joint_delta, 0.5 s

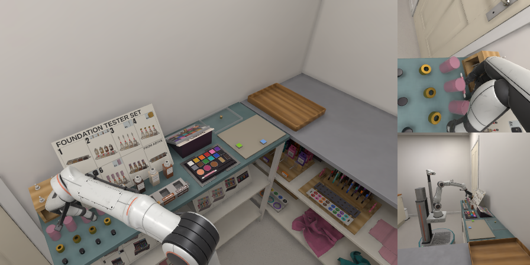R joints -23 9 95 -19 53 -33, 624 220 45, 4 -28 -96, 78 61 -15, 71, tips 21 3 177, 21 129 178, 9 62 106, -14 57 94, -31 56 84. Torso joints 296. Base. Camera -81 193 930, 60 -46 -66, -61 -79 0

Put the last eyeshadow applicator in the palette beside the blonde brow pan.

R500502510503484506501t500500500i500501500m500500500r500500499l501500500
